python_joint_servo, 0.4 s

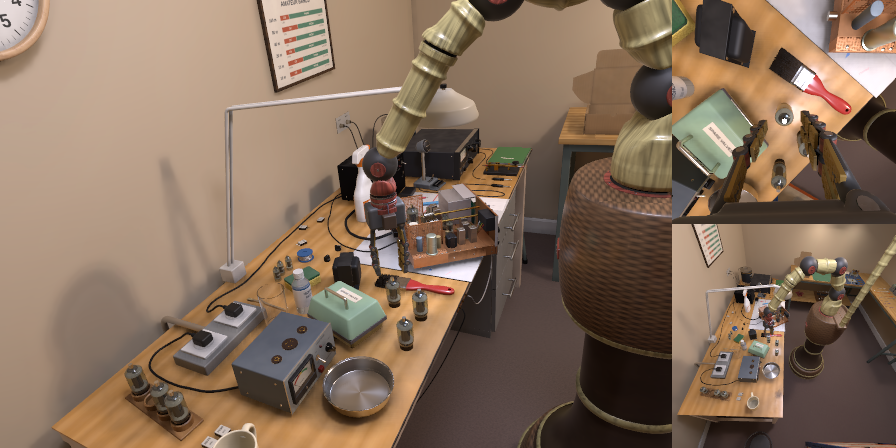R joints -12 24 53 71 0 32 -111, 593 123 125, 0 0 -100, -83 -56 0, 54. Torso joints 350. Base. Camera 232 1075 764, 42 -79 -44, -91 -40 -14
arm.servo_j([-0.216, 0.414, 0.933, 1.240, -0.004, 0.552, -1.944])
arm.gripper.move(0.054)
torso.move(0.350)
base.move(0.000, 0.000, 0.000)

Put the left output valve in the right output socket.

arm.servo_j([-0.218, 0.429, 0.942, 1.233, -0.007, 0.525, -1.938])
